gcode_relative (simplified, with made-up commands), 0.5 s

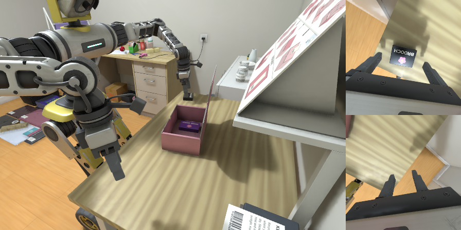R 436 -340 161, 18 0 -98, 70 -71 12, 45. L 371 355 47, 17 4 -99, 22 -97 0, 110. Base. Camera 666 -561 473, -33 79 -52, 92 38 -1

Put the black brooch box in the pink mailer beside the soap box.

T2 G91 G1 X4.2 Y1.2 Z-28.0 A0.1 B-0.2 C0.3 S110.0
